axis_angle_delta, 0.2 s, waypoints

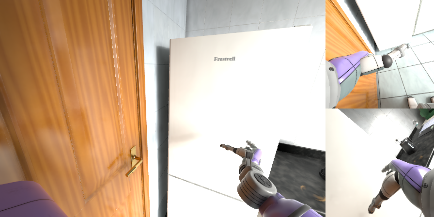R 656 40 1175, 72 69 -6, 69 -72 -1, 76, tips 14 -14 122, 16 109 122, 6 44 74, -10 40 66. L 168 250 605, -12 -25 -96, -92 -33 20, 74, tips 111 -40 63, 24 -127 113, 4 -131 118, -15 -128 113. Base. Head 32 17. Camera 82 49 1480, 81 50 -29, 52 -85 0

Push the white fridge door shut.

right position: -4.2 -3.4 -2.6; rotation: 0.46 -0.42 0.78 0.4; gripper: 7.2; thumb: 0.0 0.1 0.1; index: 0.0 -0.3 0.2; middle: 0.0 0.0 0.0; ring: 0.0 -0.1 -0.1
left position: 0.0 0.0 0.0; rotation: 0.85 0.51 -0.12 0.1; gripper: 7.4; index: 0.0 0.1 0.0; ring: 0.0 0.0 0.0
base: 0.0 0.0 0.0
